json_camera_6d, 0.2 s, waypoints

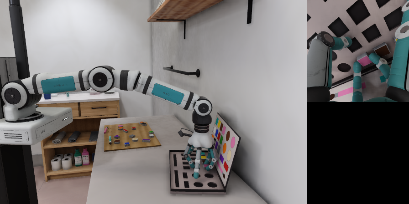R 197 263 938, 2 98 20, 100 -1 -5, 48, tips 0 -32 146, 107 -35 134, 20 25 146, -20 26 146, -106 -34 135. Base. Camera 474, -2 -98 -20
{"arm": {"position": [0.197, 0.263, 0.938], "rotation": [0.046, -0.196, 0.980, 0.999, -0.008, -0.048], "gripper": 0.048, "thumb": [0.000, -0.032, 0.146], "index": [0.107, -0.035, 0.134], "middle": [0.020, 0.025, 0.146], "ring": [-0.020, 0.026, 0.146], "little": [-0.106, -0.034, 0.135]}, "base": [0.000, 0.000, 0.000]}

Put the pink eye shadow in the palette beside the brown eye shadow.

{"arm": {"position": [0.197, 0.264, 0.938], "rotation": [0.046, -0.196, 0.980, 0.999, -0.007, -0.048], "gripper": 0.059, "thumb": [0.000, -0.038, 0.147], "index": [0.111, -0.036, 0.131], "middle": [0.022, 0.031, 0.146], "ring": [-0.022, 0.030, 0.146], "little": [-0.112, -0.037, 0.129]}, "base": [0.000, 0.000, 0.000]}
